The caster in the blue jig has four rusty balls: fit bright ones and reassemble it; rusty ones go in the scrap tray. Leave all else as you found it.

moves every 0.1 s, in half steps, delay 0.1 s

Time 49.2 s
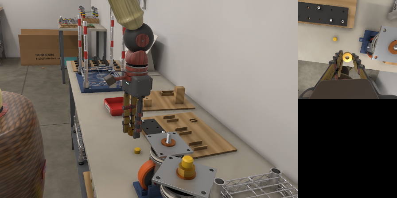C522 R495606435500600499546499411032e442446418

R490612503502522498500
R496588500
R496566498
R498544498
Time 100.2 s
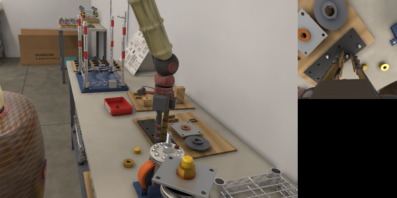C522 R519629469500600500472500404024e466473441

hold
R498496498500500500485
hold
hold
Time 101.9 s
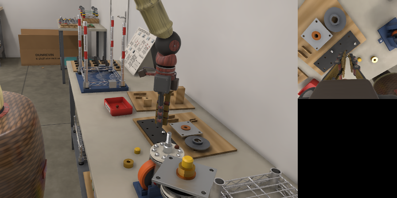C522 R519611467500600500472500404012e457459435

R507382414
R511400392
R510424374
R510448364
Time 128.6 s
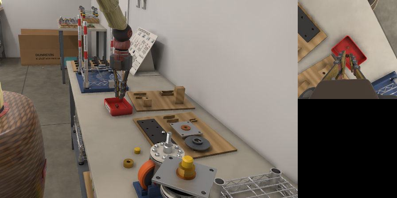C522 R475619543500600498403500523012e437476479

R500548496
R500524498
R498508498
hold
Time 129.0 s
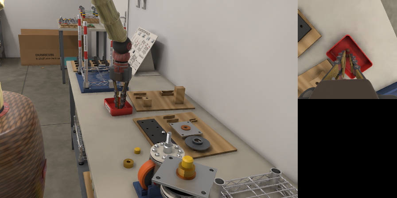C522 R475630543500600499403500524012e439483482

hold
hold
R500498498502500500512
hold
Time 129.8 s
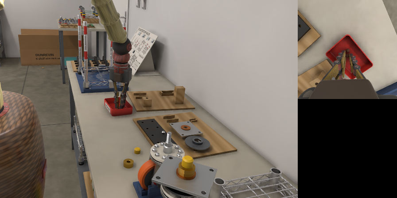C522 R475630543500600500403500524012e439483482

hold
hold
hold
hold
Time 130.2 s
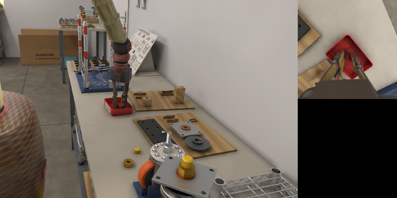C522 R475630543500600500403500524024e439483482

hold
hold
R498494498
R498482498
R500464496
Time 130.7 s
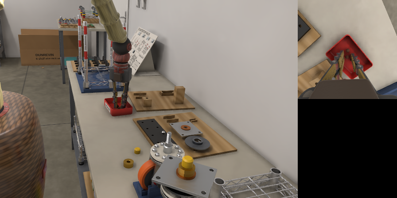C522 R475630543500600500403500524024e439483482

R502432494
R509410487500504500500
R526402468500508500500
R546414443498514500500
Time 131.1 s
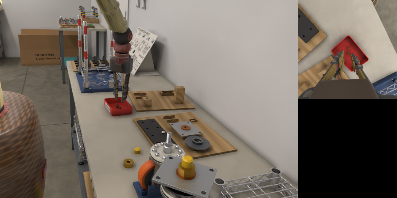C522 R476617541500600501403500525024e437475477

R569438414498520500500
R587462397500526500500
R593484386500528500500
R593494386498528500500
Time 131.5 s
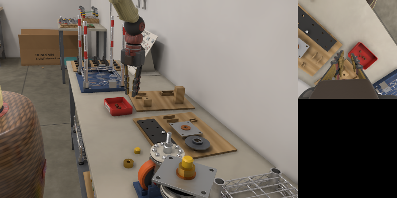C522 R491606524500600501408500539024e441465466

R593502386498528500500
R593508388498528500500
R591520389498528498500
R585536397498526498500
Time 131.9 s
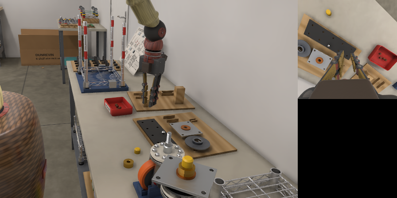C522 R510607502499600501417499556024e451464454

R567552418498522498500
R548562441500516498500
R526558468
R509546483
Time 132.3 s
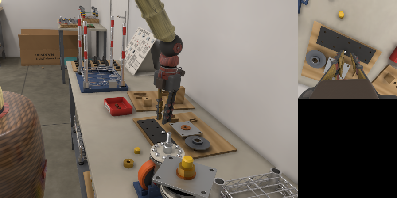C522 R523618487499600501426499567024e462471448

R500524496498500498500
R498508498
hold
hold
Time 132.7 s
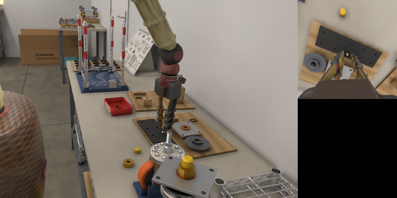C522 R524623486500600500426500567024e465475449

R498508498
R500520500
R498528500
R500524500
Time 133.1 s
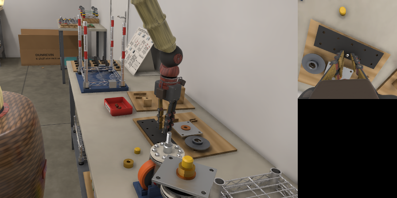C522 R524626486500600500426500567024e466476449

R498512498
R498502498
hold
hold
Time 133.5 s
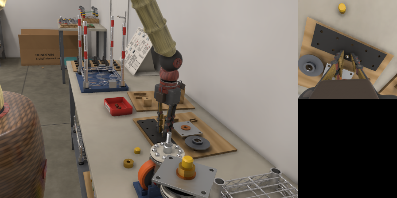C522 R524629486500600500426500567024e467479450

hold
R498498498500500500485
hold
hold
hold
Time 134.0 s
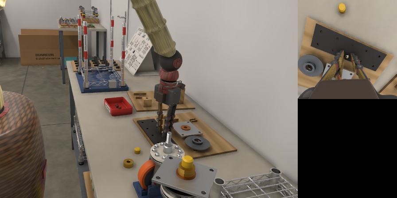C522 R524629486500600500426500567024e467479450

hold
hold
hold
hold
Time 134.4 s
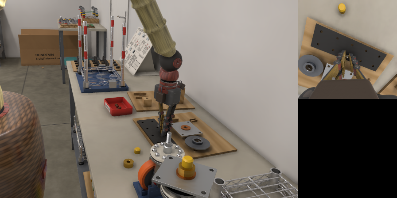C522 R524629486500600500426500567012e467479450

R500488498
R498474498
R498448498
R498418496
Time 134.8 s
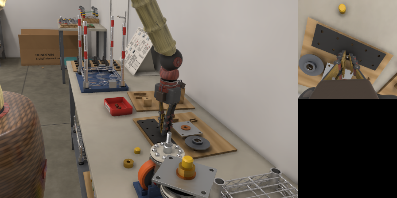C522 R524628486500600500426500567012e466478450

R501388486502502500500
R500370468500506500500
R498368442500510500500
R497376420500514502500
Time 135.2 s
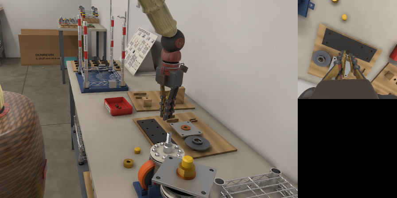C522 R524608484501600500427500569012e459465444

R498394398500516502500
R499412380498520502500
R498432368498522502500
R497446362498524502500
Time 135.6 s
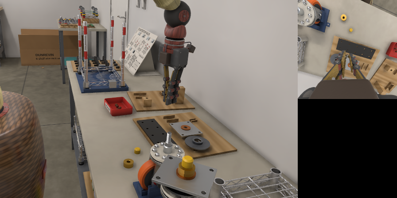C522 R524587465501600501435500576012e450450430

R497460356498524502500
R497470352498524502500
R497480350498524500500
R497486350498524500500
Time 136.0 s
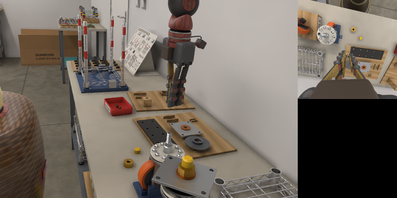C522 R524579441500600501447499585012e444444416

R497496358498524500500
R496506373498522502500
R496524402498516502500
R498542436498510500500
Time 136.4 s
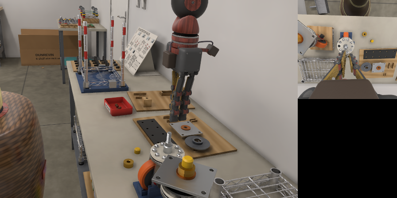C522 R524577410500600501463499593012e442442405

R498562466498506500500
R497574488
R496572498
R496556500
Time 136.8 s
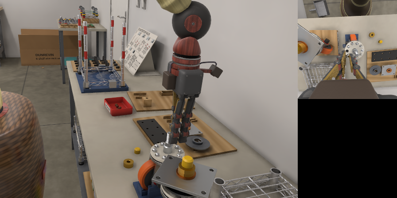C522 R524586401500600501468499595012e448447402

R498540500
R496530498
R498522500
hold
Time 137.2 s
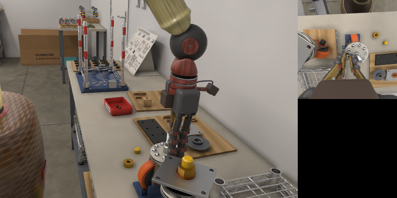C522 R524599401500600501468499595012e454451402

R498502500
hold
hold
hold
R500498500500500500506
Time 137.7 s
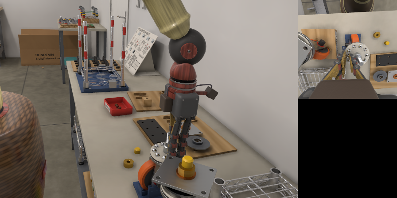C522 R524600401500600500468500595012e455452402

Re516496503
R498496500
hold
hold
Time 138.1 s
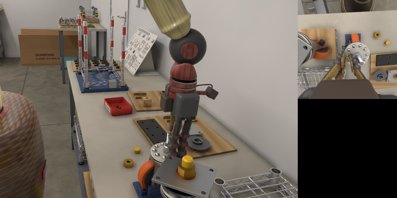C522 R524600401500600500468500595016e455452402

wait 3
R498498500
hold
R498496500
R498488500
R498474500
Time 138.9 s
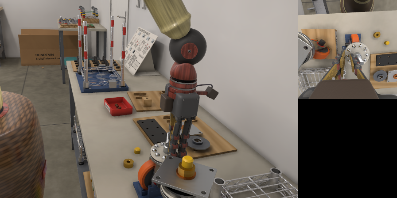C522 R524600401500600500468499595018e455452402

R498454500
R498438500
R498428500
R498430500
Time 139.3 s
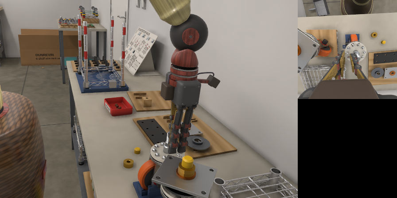C522 R524591401500600500468500595018e451448402

R500444500
R500462500
R498482500
R498492500
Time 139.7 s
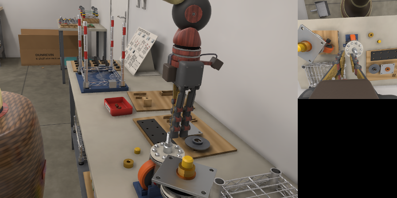C522 R524581401500600500468500595018e445443402

hold
hold
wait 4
R498484502500498500538
R501472508500492500500
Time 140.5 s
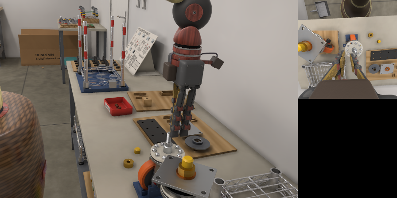C522 R524581401500600500468500595018e445443402

R512464529500476498500
R523468552500456498500
R537480582500434500500
R548494603500416500500
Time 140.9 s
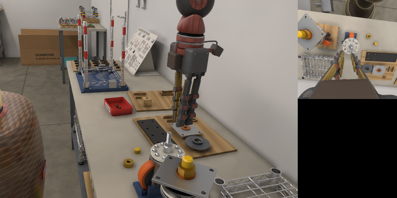C522 R527575408500600500448500586029e443441404

R555506618500404500500
R557512622500398500500
R554520624502396500500
R555530622502398498500
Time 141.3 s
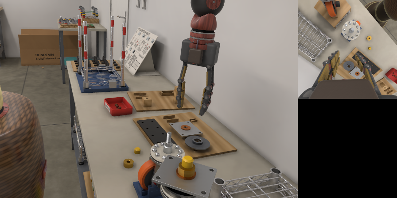C522 R538577432499600499406500535056e452447414

R553544616502402498500
R549560609502408498500
R544580597504416500500
R541594585504428498500
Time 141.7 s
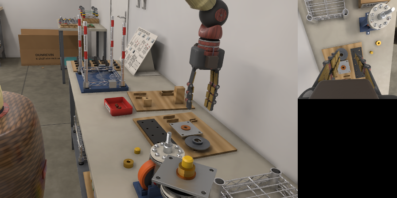C522 R549587455500600499405499470056e464458426

R530606564502444498500
R521610545502460498500
R511604523502476498500
R505588510502488498500
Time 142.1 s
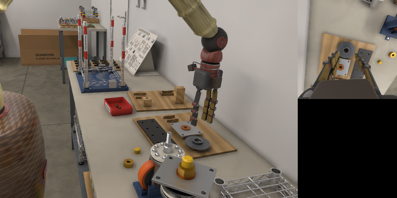C522 R555608468499600499422499437056e475475436

R500564500
R498542498
R498520498
R498506498
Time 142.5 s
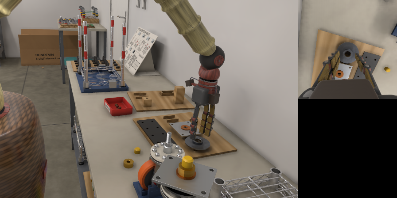C522 R555621469499600499424499435056e480484438

hold
hold
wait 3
R498496496
hold
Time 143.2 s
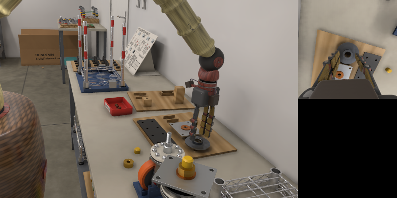C522 R555622469500600500424500435056e480485438

hold
hold
R498504494
R499512492
R499520492
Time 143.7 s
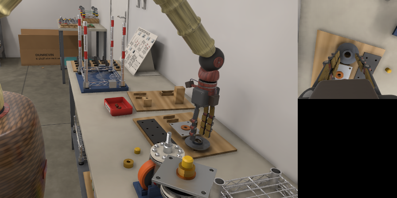C522 R555622468500600500424500435056e480485438

R498518496
R498510498
hold
hold
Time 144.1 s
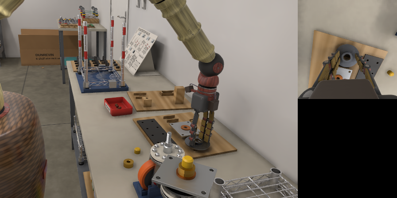C522 R555626468500600500424499435056e481487438

hold
hold
R498496498502500500477
hold
hold
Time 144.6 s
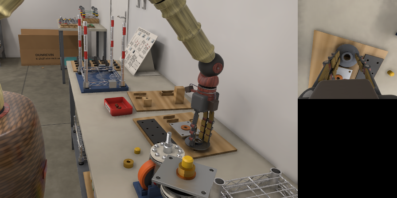C522 R555626468500600500424500435056e481487438

hold
hold
hold
hold
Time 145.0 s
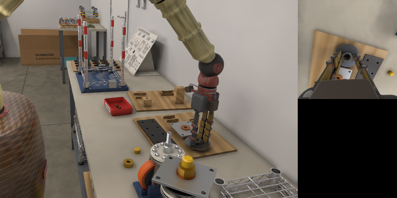C522 R555626468500600500424500435043e481487438

hold
R498494498
R498484498500500498493
R498466498500500498504
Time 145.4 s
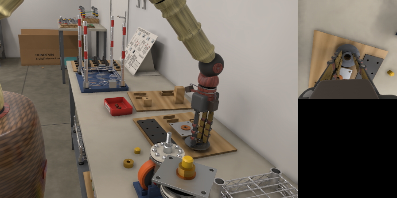C522 R555626468500600500424500435039e481487438

R498434496
R497406492500498500500
R489380479500494502500
R480370467500490502500
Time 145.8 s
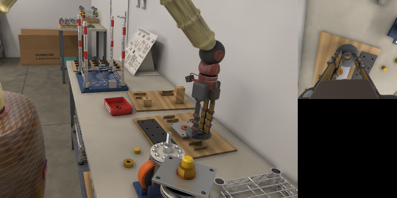C522 R555616467501600500424501435039e478480436

R469372446500486500500
R458382429500480500500
R447400411500474502500
R440418398498472502500
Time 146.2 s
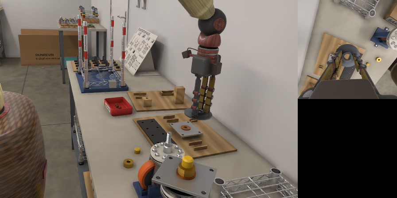C522 R550592458501600501431501428039e467462429

R435440388498468502500
R433452384498466502500
R429468379500464502500
R429480379498466502500
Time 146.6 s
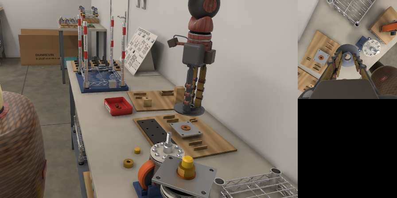C522 R538579437501600501448501415039e453448417

R433492388498468502500
R442502404498472502500
R458522429498480502500
R473540454498486502500
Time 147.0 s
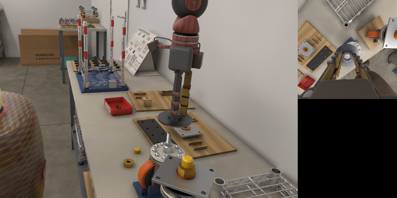C522 R524577413501600501470501405039e443442407

R485556477
R493558492
R498548498
R498536500
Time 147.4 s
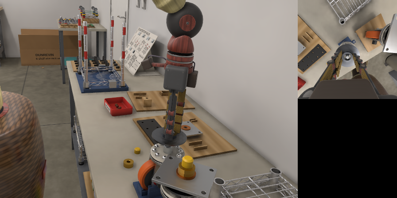C522 R522587409500600500474500403039e446445405

R496518500
R496504498
hold
hold
